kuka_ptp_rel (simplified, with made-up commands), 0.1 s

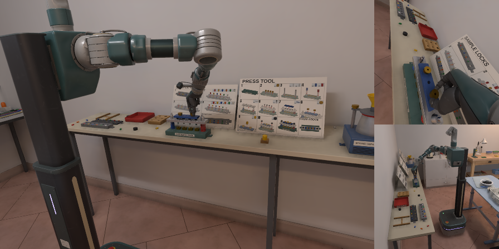R joints 88 66 -113 97 -79 30 155, 537 -254 128, 0 -1 -100, 70 71 -1, 10, tips 15 30 124, 15 65 125, 7 45 62, -10 43 56, -22 42 51. Torso joints 774. Base. Camera -548 -750 457, 85 42 -31, 42 -91 -8

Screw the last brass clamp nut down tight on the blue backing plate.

PTP_REL {A1 -0.97, A2 -0.25, A3 1.43, A4 -1.14, A5 3.50, A6 1.63, A7 -5.69}
GRIP(11.7)
